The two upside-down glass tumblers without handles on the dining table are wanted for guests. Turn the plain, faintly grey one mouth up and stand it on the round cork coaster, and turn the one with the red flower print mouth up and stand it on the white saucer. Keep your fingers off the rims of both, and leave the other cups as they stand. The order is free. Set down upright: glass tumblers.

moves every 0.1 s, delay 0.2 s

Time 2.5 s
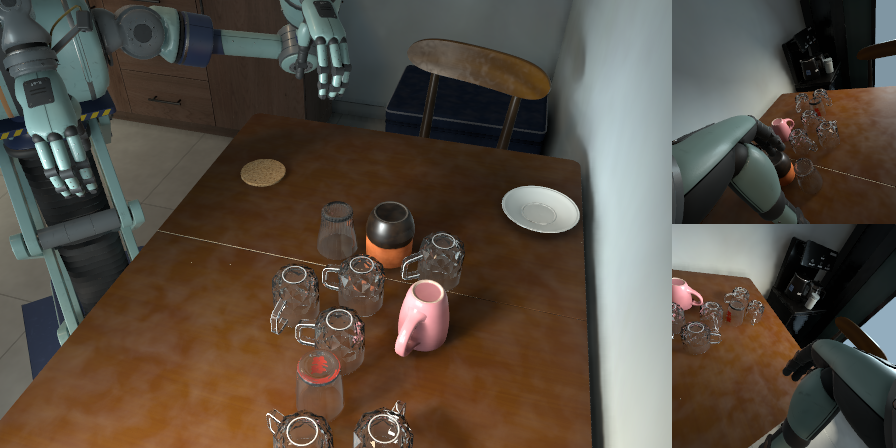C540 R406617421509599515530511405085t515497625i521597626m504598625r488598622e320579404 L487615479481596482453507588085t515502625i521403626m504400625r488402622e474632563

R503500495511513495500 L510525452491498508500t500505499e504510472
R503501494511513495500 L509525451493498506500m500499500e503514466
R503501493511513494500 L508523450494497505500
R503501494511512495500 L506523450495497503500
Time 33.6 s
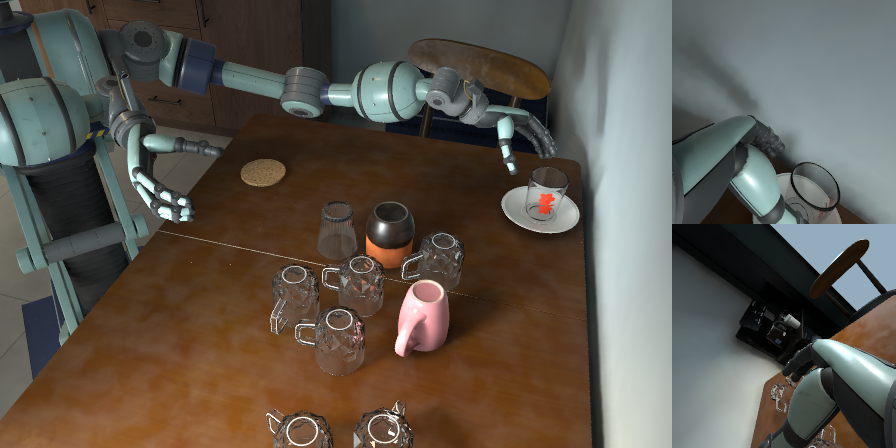C540 R449615412596513474471523407084t515497624i521596626m504596625r487597622e341601411 L592654481542567439416504446088t515505624i521401625m504402626r487401622e478644537

R499474501e500482499 L498476502e501475487
R499477501e500483499 L497478502e500476487
R500478501e500483499 L497478502e500476487
R500477501e500482499 L497477503e500475487
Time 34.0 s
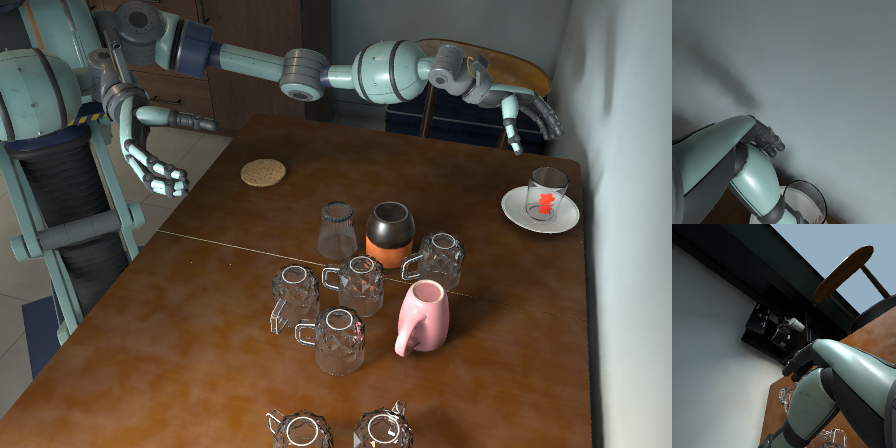C540 R449604412596513474471523407084t515497624i521596626m504596625r487597622e341591411 L592643481542567439416504446088t515505624i521401625m504402626r487401622e478634537

R499476501e500482499 L498477503e501474487
R499476502e500482499 L498478502e501475487
R499478502e500484499 L498479502e501476487
R499480502e500485499 L497481503e500478487
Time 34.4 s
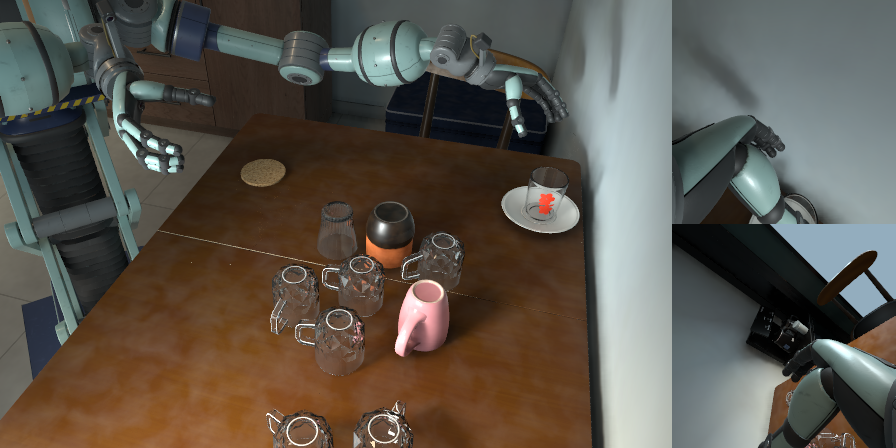C540 R449594412596513474471523407084t515497624i521596626m504596625r487597622e341581411 L592633481542567439416504446088t515505624i521401625m504402626r487401622e478625537

R499479501e500484498 L497480503e500477487
R499481501e500484498 L497482502e500477486
R499486501e500489498 L498486502e500481486
Le500489486
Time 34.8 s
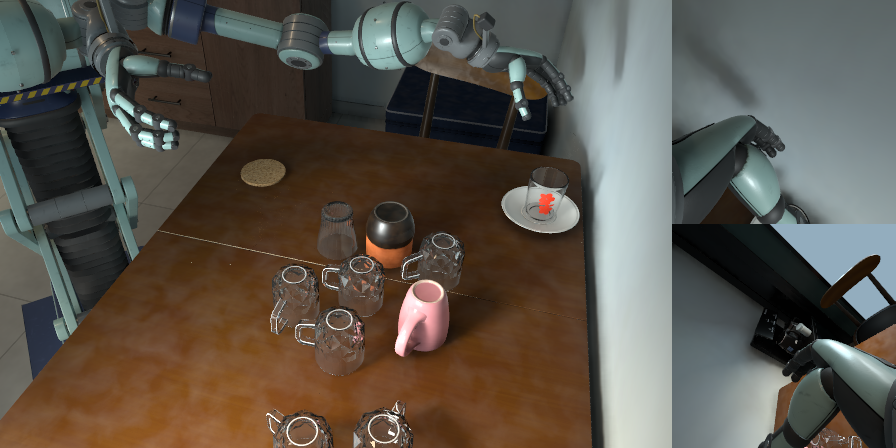C540 R449586412596513474472523407084t515497624i521596626m504596625r487597622e341572411 L592625481542567439416504446088t515505624i521401625m504402626r487401622e478616537

hold
R500499501
hold
L497498503
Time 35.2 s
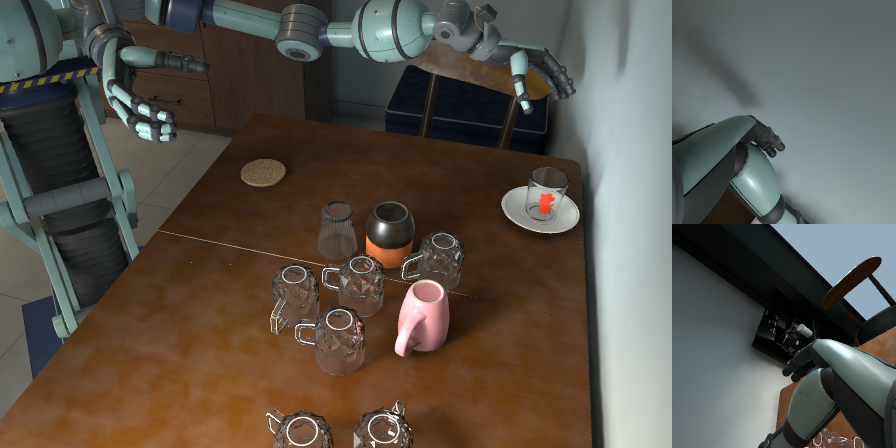C540 R449584412596513474472523407084t515497624i521596626m504596625r487597622e342568411 L592623481542567439416504446088t515505624i521401625m504402626r487401622e478612537

Rt500501500m500499500 Lt500499500i500501500r500501500
R499498502501500500500t500503500i500499500r500499500 L494499502501502500500m500501500
R499499501503500500500t500501500i500500499r500500499 L489499499503505499500
R498499501505500499500i500499500r500499500 L482499495506510498500
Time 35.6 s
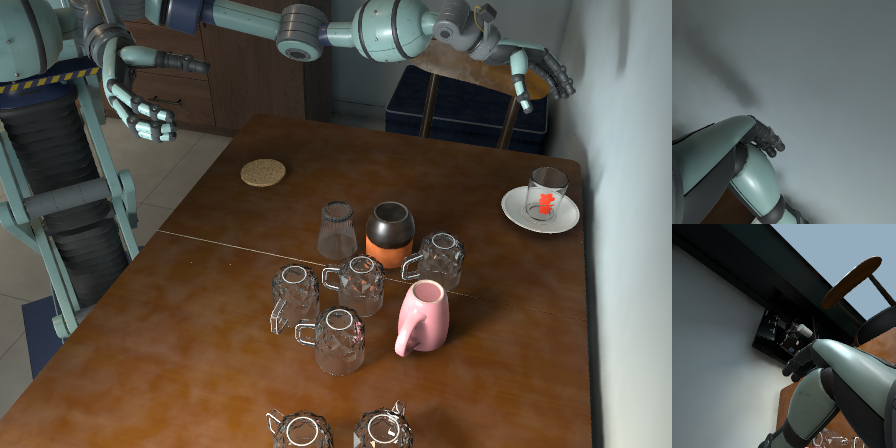C540 R449584412596513474472524407083t515498624i521596626m504596625r487597622e341568411 L591622481542567439415504447087t515504624i521402625m504402626r487402622e478612538

R497500501507500499500 L476500493509514498500
R497500502508500499500 L473500491510517498500
R497501502508501498500 L471501489509517497500
R497501501508501498500 L470502488509518497500
